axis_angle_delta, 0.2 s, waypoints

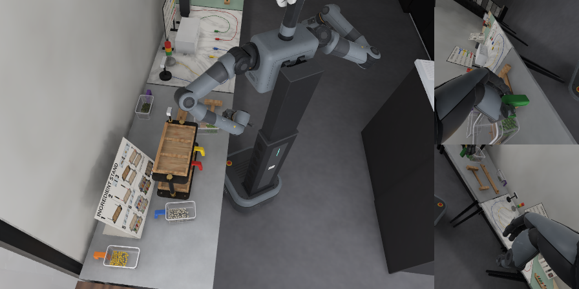R 330 -398 380, 29 -11 -95, 33 94 0, 44, tips 16 16 124, 26 77 125, 6 77 124, -13 41 66. L 83 228 125, 17 35 -92, -91 42 -1, 17, tips 18 -28 123, 25 -62 124, 6 -61 124, -14 -61 121. Base. Camera -784 790 1462, 47 -28 -84, -44 -90 5

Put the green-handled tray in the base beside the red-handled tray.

right position: 0.0 0.0 0.0; gripper: 4.4; thumb: 0.0 0.0 0.0; ring: 0.0 0.0 0.0
left position: -5.1 -1.8 -0.1; rotation: -0.01 0.10 -1.00 5.3; gripper: 0.2; thumb: 0.6 -3.9 -1.8; index: -0.2 2.3 -1.0; middle: 0.0 1.2 -0.6; ring: 0.0 0.4 -0.2
base: 0.0 0.0 0.0
